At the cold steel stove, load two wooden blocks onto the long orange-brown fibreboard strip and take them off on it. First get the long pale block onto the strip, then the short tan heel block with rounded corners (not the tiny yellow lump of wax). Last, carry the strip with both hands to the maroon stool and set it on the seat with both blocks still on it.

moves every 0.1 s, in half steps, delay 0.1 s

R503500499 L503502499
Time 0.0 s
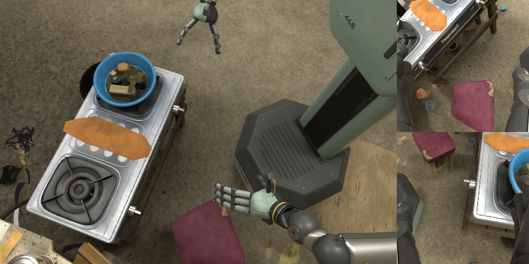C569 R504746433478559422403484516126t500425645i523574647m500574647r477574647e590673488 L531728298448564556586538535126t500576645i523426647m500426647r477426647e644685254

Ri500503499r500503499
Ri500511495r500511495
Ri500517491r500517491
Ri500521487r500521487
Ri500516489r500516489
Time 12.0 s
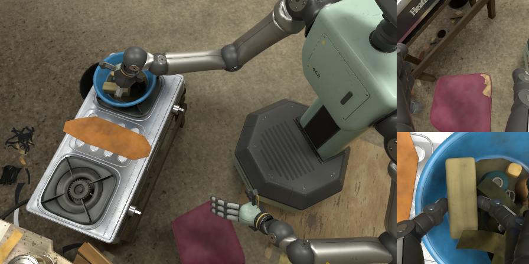C569 R425767403456590505513501599031t500474645i523582643m500523646r477585641e534745419 L532780298448565556586538535126t500576645i523426647m500426647r477426647e644738254

R481450502t500513496m500481493r500493504
R491460500t500514495m500479492
R498480499t500516495m500477491
Ri500499500m500476491
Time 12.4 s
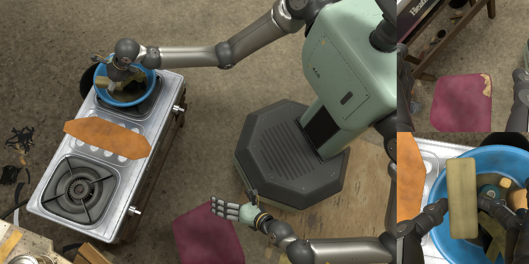C569 R423759404456590505513501599030t500475645i523581644m500523646r477579645e530742419 L532780298448565556586538535126t500576645i523426647m500426647r477426647e644738254

Rt500516495
Ri500499500
Ri500498501
hold
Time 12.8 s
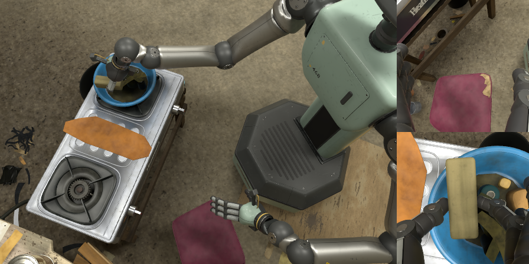C569 R422759404456590505513501599030t500475645i523580644m500523646r477578645e530742419 L532780298448565556586538535126t500576645i523426647m500426647r477426647e644738254

hold
R493498481
R482498459
R471500434
R462500414
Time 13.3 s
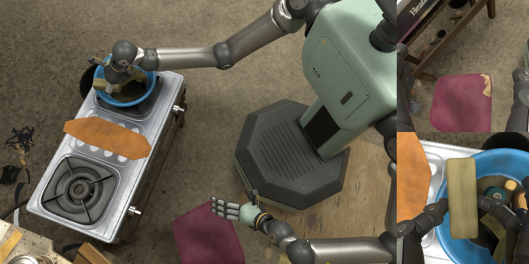C569 R420759400456590505513501599030t500475645i523578645m500523646r477578645e528740417 L532780298448565556586538535126t500576645i523426647m500426647r477426647e644738254

R457498407500498500500
R457500407
R462514410
R466532421501500503500e471446445
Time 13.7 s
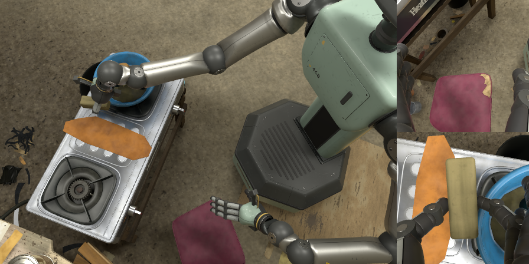C569 R410759381457590505512500599030t500475645i523578645m500523646r477578645e519730406 L532781298448565556586538535126t500576645i523426647m500426647r477426647e644738254

R477556445e480458458
R487574465e488470468
R498578481
R502572490
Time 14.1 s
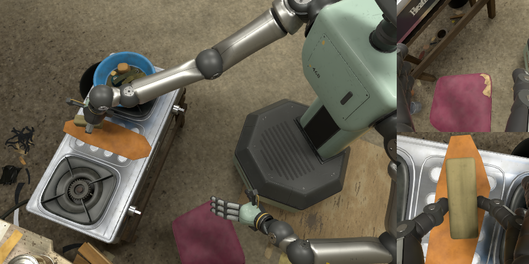C569 R404770368457590506512500599030t500475645i523578645m500523646r477578645e515722397 L532780298448565556586538535126t500576645i523426647m500426647r477426647e644738254

R503552497
R505532498
R504520500
R505516503
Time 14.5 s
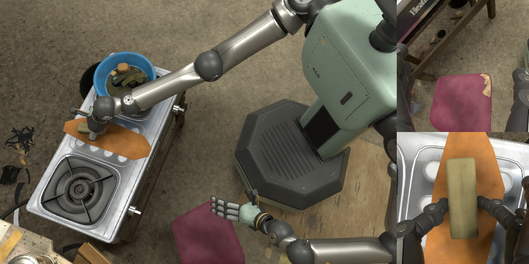C569 R404783366456590505512500599030t500475645i523578645m500523646r477578645e514720394 L532780298448565556586538535126t500576645i523426647m500426647r477426647e644738254

R505508503
hold
R507502503
hold
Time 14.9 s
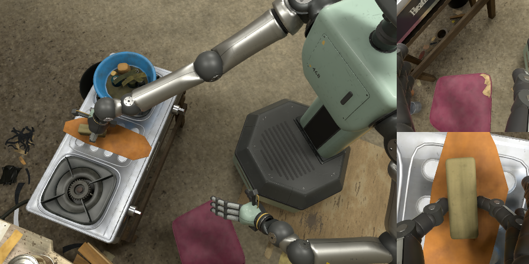C569 R403784366456590505512500599030t500475645i523578645m500523646r477578645e514719393 L532780298448565556586538535126t500576645i523426647m500426647r477426647e644738254

hold
R505502503t500512497m500481494
Rt500504499m500493498
Rt500499500m500501500
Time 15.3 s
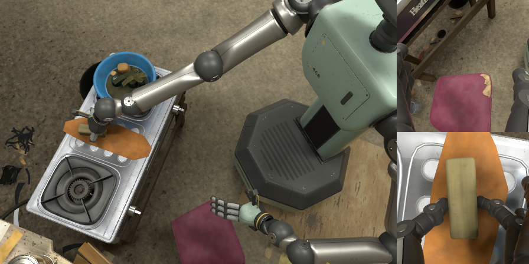C569 R403784366456590505512500599030t500475645i523578645m500523646r477578645e514720393 L532780298448565556586538535126t500576645i523426647m500426647r477426647e644738254

hold
Rt500499500
Rt500499500m500501500
Rt500497500m500503500
